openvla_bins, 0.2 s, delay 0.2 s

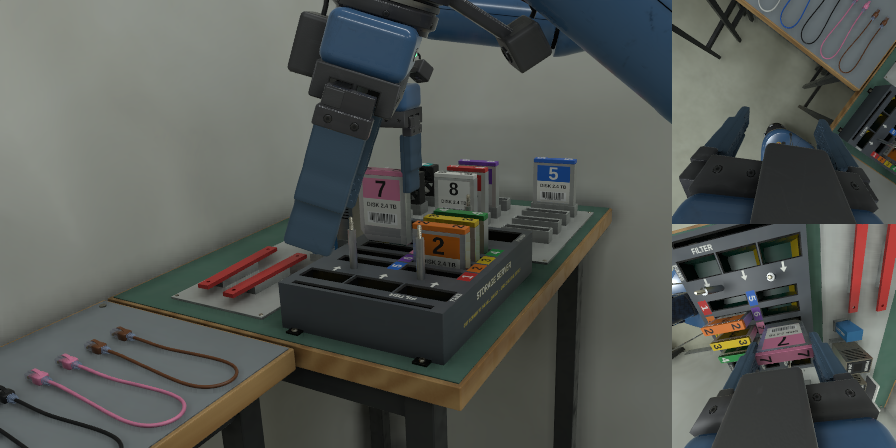R 63 -58 877, 7 95 29, -83 -11 54, 70. L -5 -12 437, -27 90 33, 16 -29 94, 94. Base. Camera 352, -7 -95 -29

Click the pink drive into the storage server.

129 132 129 128 127 126 162 128 128 128 128 128 128 255 128 128 128
